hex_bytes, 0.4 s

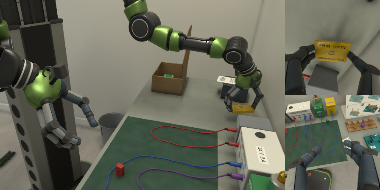R -122 292 404, 66 71 -26, -36 -1 -93, 56, tips 0 -37 145, 12 36 147, -12 36 147. L 397 442 784, 1 100 0, 100 -1 7, 79, tips 0 46 145, 12 -50 146, -12 -50 146. Base. Camera 504, 1 45 89, 100 -2 0

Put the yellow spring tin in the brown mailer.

7FC8027FA8008008008C18008008008008008008008008008D732A7447F280653B7DB800800800800800800800800800800800800
